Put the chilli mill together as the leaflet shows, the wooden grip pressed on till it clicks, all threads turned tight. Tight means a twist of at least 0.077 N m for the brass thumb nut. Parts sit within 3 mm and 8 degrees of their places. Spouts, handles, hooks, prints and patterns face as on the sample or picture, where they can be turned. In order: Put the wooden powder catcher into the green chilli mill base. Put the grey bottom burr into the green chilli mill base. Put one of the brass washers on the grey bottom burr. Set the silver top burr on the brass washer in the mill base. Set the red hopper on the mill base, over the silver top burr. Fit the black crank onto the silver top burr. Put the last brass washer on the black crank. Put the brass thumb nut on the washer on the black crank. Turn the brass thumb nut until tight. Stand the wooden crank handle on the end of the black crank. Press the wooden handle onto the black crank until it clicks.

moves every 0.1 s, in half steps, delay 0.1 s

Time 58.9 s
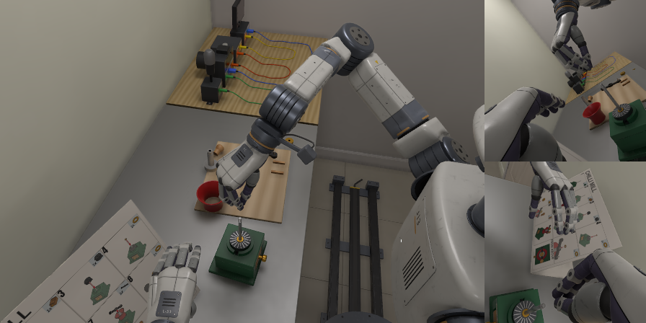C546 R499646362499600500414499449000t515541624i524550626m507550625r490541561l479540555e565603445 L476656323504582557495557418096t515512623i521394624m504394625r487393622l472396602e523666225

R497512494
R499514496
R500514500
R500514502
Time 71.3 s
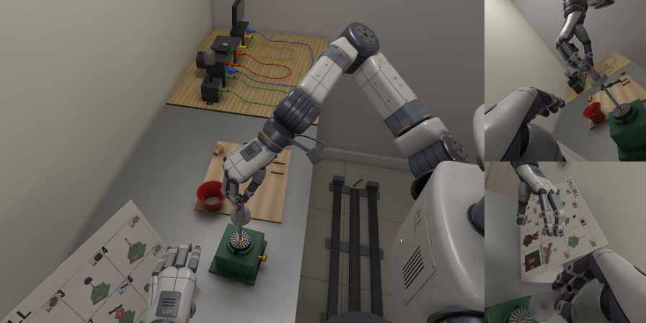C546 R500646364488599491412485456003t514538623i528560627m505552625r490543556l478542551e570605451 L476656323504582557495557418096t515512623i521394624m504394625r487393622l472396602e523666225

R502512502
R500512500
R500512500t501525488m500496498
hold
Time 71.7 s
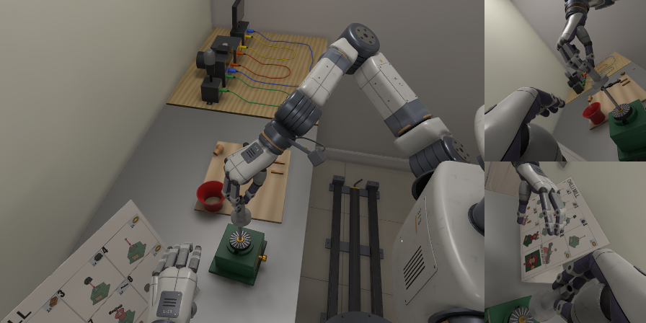C546 R500647364487599490412484456003t515538623i528561627m506552624r490543556l478542551e570605451 L477656323504582557495557418096t515512623i521394624m504394625r487393622l472396602e523666225

hold
R498512502
R498508502
R498502502
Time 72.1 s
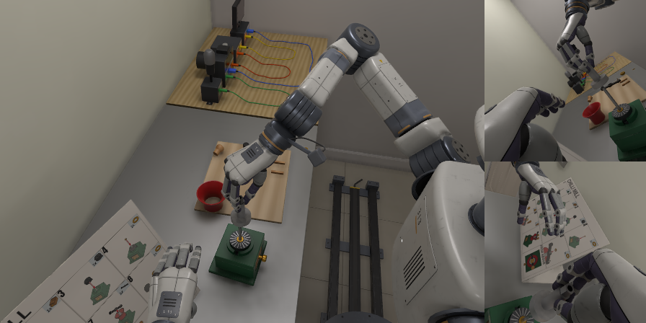C546 R500647363487599490412484456003t515538623i527561627m505552624r490543556l478542551e570606451 L477656323504582557495557418096t515512623i521394624m504394625r487393622l472396602e523666225

R498496500
R500488500
R500486500
hold
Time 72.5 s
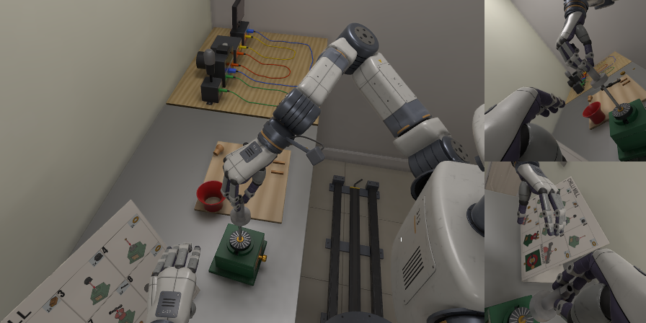C546 R500645364488599491412485456003t515538623i527561627m505552624r490543556l478542551e570605451 L476657323504582557495557418096t515512623i521394624m504394625r487393622l472396602e523666225

hold
hold
R502498500500506500500
R502496498500514502500t502525489m501495498
R504496497501520506500
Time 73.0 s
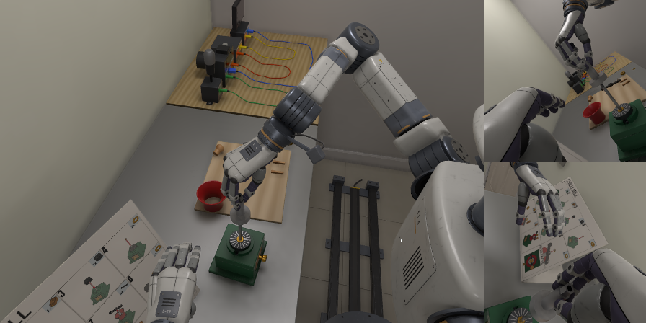C546 R500645364488599491411485457003t515538623i527561627m505552624r490543556l478542551e570605450 L476656323504582557495557418096t515512623i521394624m504394625r487393622l472396602e523666225

R505498495503524506500
R506498497503522506500e499474482
R502498498501518504500
R502498498500510502500
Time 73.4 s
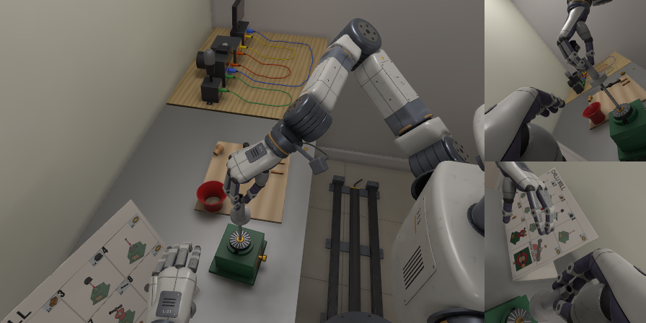C546 R500645363482598495406482472003t516537623i527561627m505551624r490543556l478542551e570600447 L476657323504582557495557418096t515512623i521394624m504394625r487393622l472396602e523666225

R500498500
hold
hold
hold
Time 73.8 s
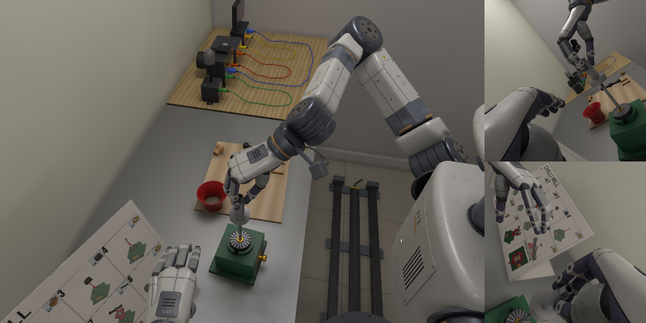C546 R500645363482598496405482475003t516537623i527561627m505551624r490543556l478542551e570599447 L476656323504582557495557418096t515512623i521394624m504394625r487393622l472396602e523666225

R502500500500496500500
R500502500502492498500
R500508500
R500510500
R502514500500498500500
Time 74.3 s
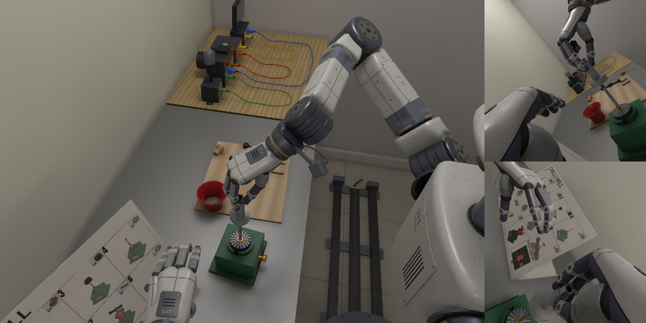C546 R500646363483598496406483472003t516537623i527561627m505551624r490543556l478542551e569600447 L476656323504582557495557418096t515512623i521394624m504394625r487393622l472396602e523666225

R502510500
R500506500
hold
hold
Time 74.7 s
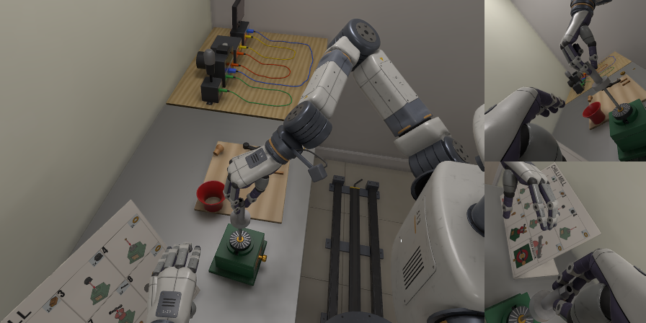C546 R500648363483599495406483471003t516537623i527561627m505551624r490543556l478542551e569601448 L476656323504582557495557418096t515512623i521394624m504394625r487393622l472396602e523666225

R502498500
hold
R502510500
R500530500
R500550500e488518502
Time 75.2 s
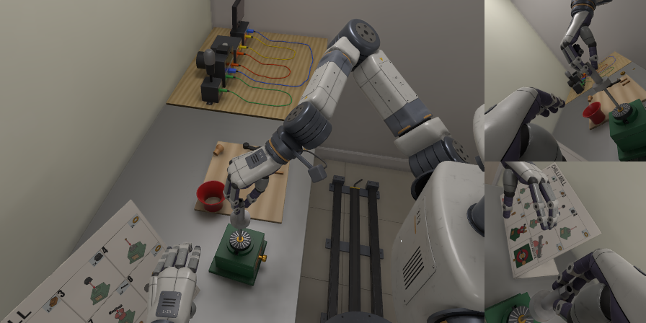C546 R500650363483598496406483471003t516537623i527561627m505551624r490543556l478542551e568603448 L476656323504582557495557418096t515512623i521394624m504394625r487393622l472396602e523666225

R500562500e486520502
R502558500e486522502
R502544500e488520502
R500530500e492516501
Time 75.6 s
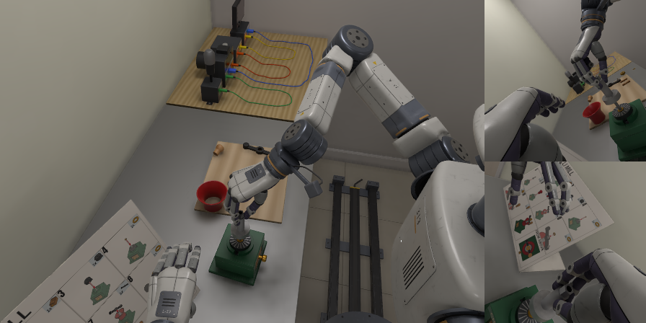C546 R500662363483599496406483471003t516537623i527561627m505551624r490543556l478542551e565607448 L476657323504582557495557418096t515512623i521394624m504394625r487393622l472396602e523666225

R502522500e494510501
R502520500
R500518500
R500514500
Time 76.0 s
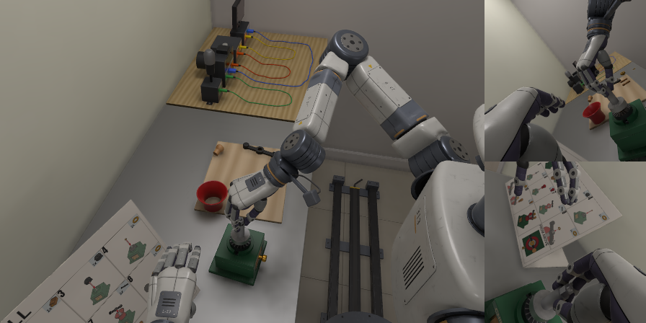C546 R500667363483599495406483471003t516537623i527561627m505551624r490543556l478542551e564609448 L476656323504582557495557418096t515512623i521394624m504394625r487393622l472396602e523666225

hold
hold
R502500500t501519492i492477490m500497498
Rt500507498i497492498m500499500
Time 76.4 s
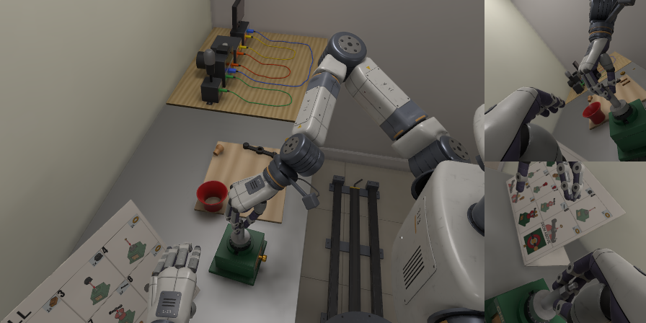C546 R500669363483599495406483471003t516537623i527561627m505551624r490543556l478542551e564610449 L476656323504582557495557418096t515512623i521394624m504394625r487393622l472396602e523666225

R500498500t499499500i501499500m500502501
Rt496497500i506499499m500507502
Rt497495500i502502499m500507501
Rt498483500i501514498m501523500r500500503l500498503
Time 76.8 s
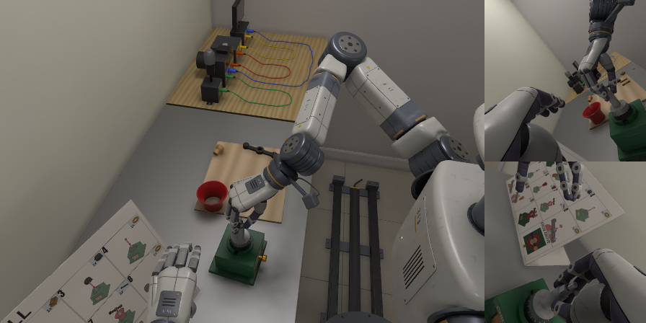C546 R500668363483599495406483471008t517535624i527565627m505552624r490543556l478542551e564610449 L476656323504582557495557418096t515512623i521394624m504394625r487393622l472396602e523666225

Rt499487501i498511497m501524500r500499504l500499503
Ri497506498m502523499r500498507l501498506
Ri497498499m501505500r500499504l501499503
R492500513500498498500t500490500i499507501m500507501r500500504
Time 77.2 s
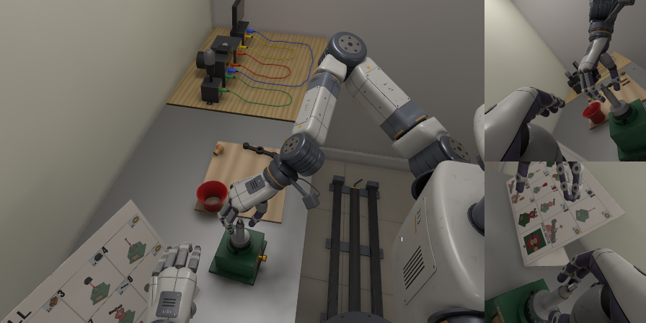C546 R500668363483598495406483471040t515521624i525576625m506578624r490541561l478540555e564610448 L476656323504582557495557418096t515512623i521394624m504394625r487393622l472396602e523666225

R480498538501492496500t500478500i500520501m500516501r500500502l500500502
R467502566503486493500t500469499i500527500m500528501r500500502
R456510587503482491500t500476498r500500502
R449520596502480489500i499510499l500500502
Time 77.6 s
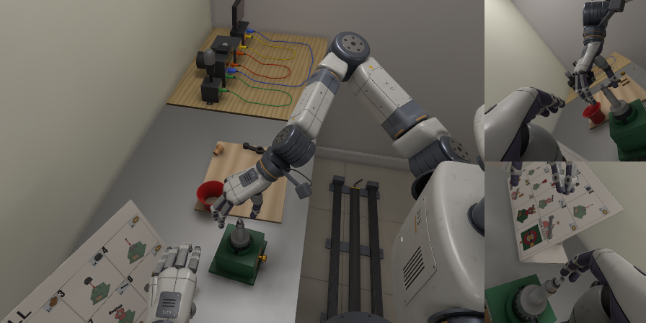C546 R497668370486599496407486466079t515500625i524594626m507594626r490541564l478540558e568612452 L476656323504582557495557418096t515512623i521394624m504394625r487393622l472396602e523666225

R446528600504478489500i500505499r500499501
R448534598507476491500r500499501l501500501
R449540596507476491500e497534509
R455540583505480491500m500501500
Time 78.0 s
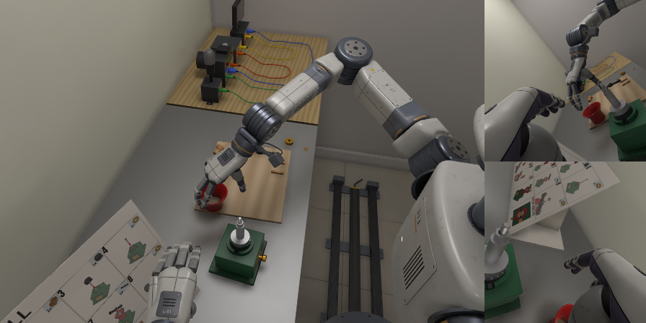C546 R485675393495600497414494450096t515488623i524606624m507606626r490540566l479540559e572620458 L476656323504582557495557418096t515512623i521394624m504394625r487393622l472396602e523666225

R463536567505482493500l500499500
R477526542506488497500
R489512520504494499500
hold
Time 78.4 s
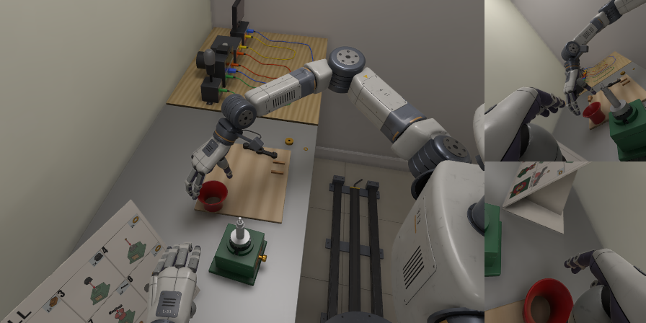C546 R479681405500600500419500441096t515488623i524606624m507606626r490540566l479539559e570625458 L476657323504582557495557418096t515512623i521394624m504394625r487393622l472396602e523666225

hold
hold
hold
hold
hold
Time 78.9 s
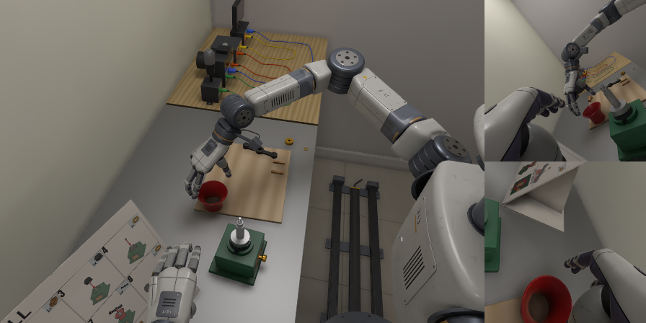C546 R479681405500600500419500441096t515488623i524606624m507606626r490540566l478539559e570625458 L476656323504582557495557418096t515512623i521394624m504394625r487393622l472396602e523666225

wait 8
R502516500
R502532500
R502538500
R502532500
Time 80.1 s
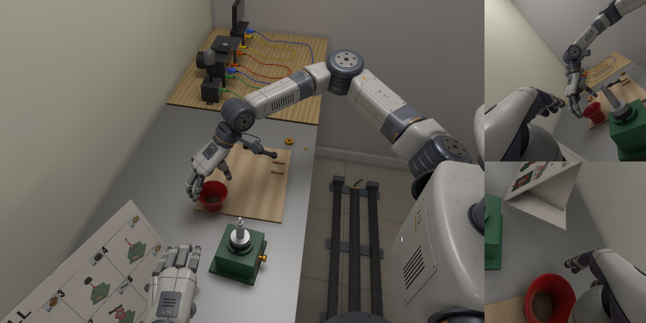C546 R479686405500600500419500441096t515488623i524606624m507606626r490540566l478539559e569627458 L476656323504582557495557418096t515512623i521394624m504394625r487393622l472396602e523666225

R500526498
R500522500t500510501i500492501m500495499
R500514500
R500506500t500509501i500493501m500495500
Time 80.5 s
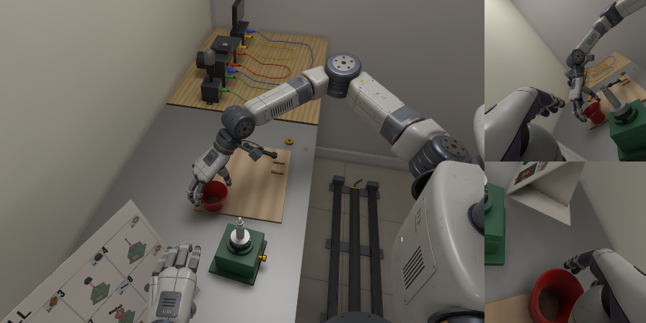C546 R479690405500600500419500441094t516493624i524601625m507603625r490540566l478539559e569629458 L476656323504582557495557418096t515512623i521394624m504394625r487393622l472396602e523666225

R500502500t499507500i500494500m500494500
Rt500502500i500499500m500494500
Rm500495500
Rm500494500
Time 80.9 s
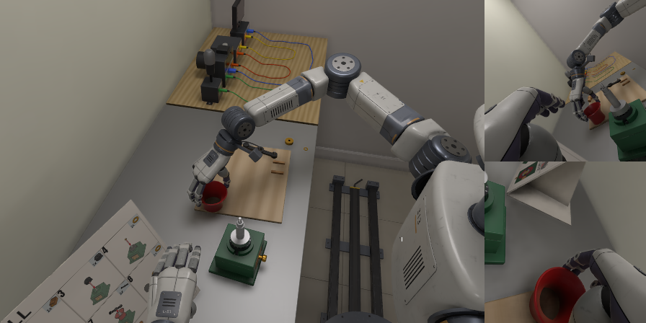C546 R479691405500600500419500441084t515498624i524599625m506596625r490540566l478539559e569629458 L476656323504582557495557418096t515512623i521394624m504394625r487393622l472396602e523666225

R500498500t500506501i499496501m500498501e500492498
R500492500t500512501i499493501m500497500r500500498l500501499
R500484500t500518501i499491501m500495500r500500497l501500497
R500478500t500519501m500493500r500500497l501501497
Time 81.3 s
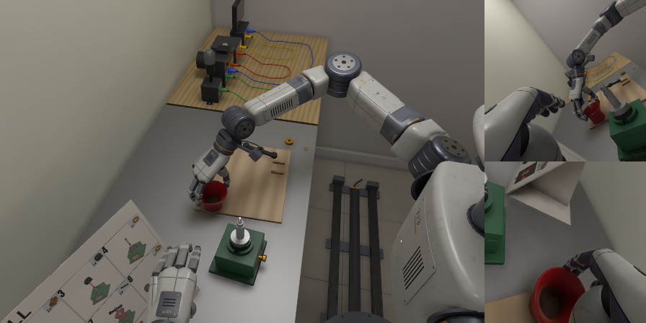C546 R479689405500600500419500441082t515500624i524597625m506595625r490540564l479539558e569628458 L476656323504582557495557418096t515512623i521394624m504394625r487393622l472396602e523666225

R500482500r500500497
Ri500491502r500500497l501500498
Rt501516501i500490502r500500497l500500498
hold
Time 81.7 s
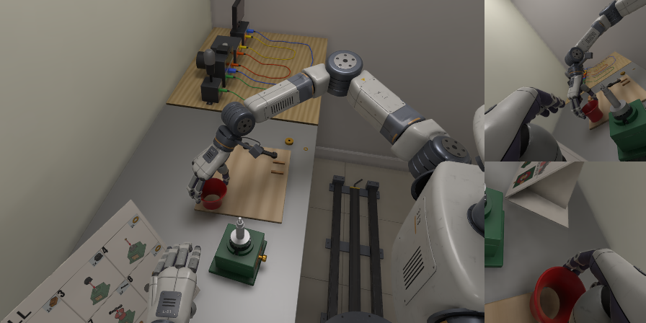C546 R479687405500600500419500441081t515501624i524598625m506595625r490540561l479540556e569627458 L476656323504582557495557418096t515512623i521394624m504394625r487393622l472396602e523666225

Rt501516500r500501497l500500498
R503488493
R506470485t501517500i499490501r500501497l500501498
R511446470
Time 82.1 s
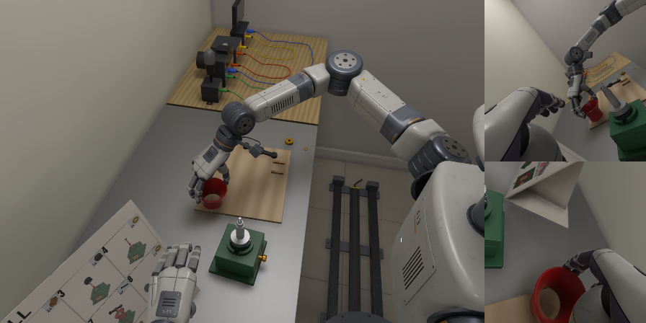C546 R479686404500600500419500441081t515500624i524598625m506595625r490541558l479540553e569627458 L476656323504582557495557418096t515512623i521394624m504394625r487393622l472396602e523666225

R519426454e501460492
R525412443r500501499l500501499e500452488
R530408436e502448486
R531410434e499450482
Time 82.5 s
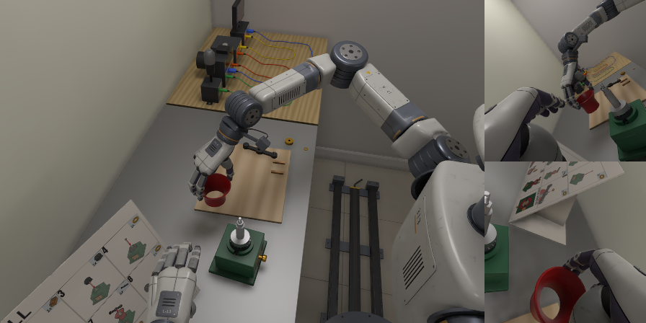C546 R484668393499600500419500441081t515501624i524598625m506595625r490542556l478541552e570617456 L476657323504582557495557418096t515512623i521394624m504394625r487393622l472396602e523666225

R531412434r499502499e499448480
R533416432e496450476
R536420427e495450472
R540430424e495450470
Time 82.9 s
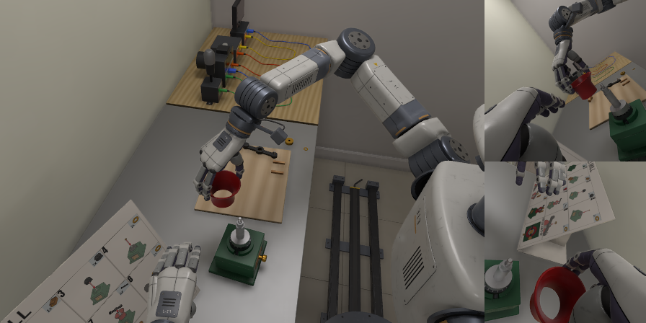C546 R490653381499600500419500441081t515501624i524598625m506595625r490543556l478542551e570609452 L476656323504582557495557418096t515512623i521394624m504394625r487393622l472396602e523666225

R542442422e493452469
R539462429e491462471
R529488444e492476477
R517518467e492494489
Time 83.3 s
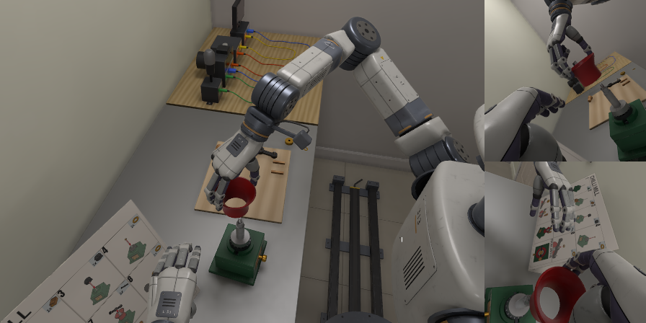C546 R499643364500600501419500441081t515501624i524598625m506595625r490543556l478542551e568599445 L476656323504582557495557418096t515512623i521394624m504394625r487393622l472396602e523666225

R508544485e492508499
R503562495e491516506
R500570500e491520506
R500566500e491520506
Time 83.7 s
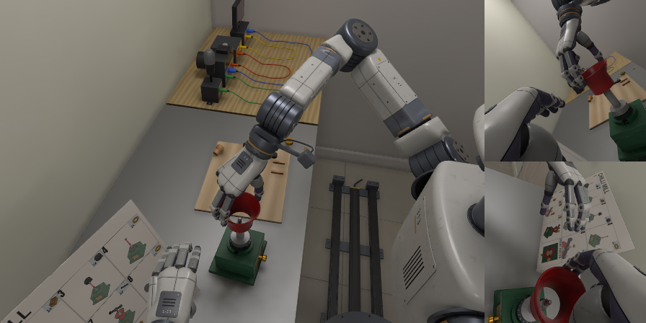C546 R500654362500600500419500441081t515501624i524598625m506595625r490543556l478542551e566601445 L476656323504582557495557418096t515512623i521394624m504394625r487393622l472396602e523666225

R502564500e489522504
R500544500e492514503
R500522500
hold
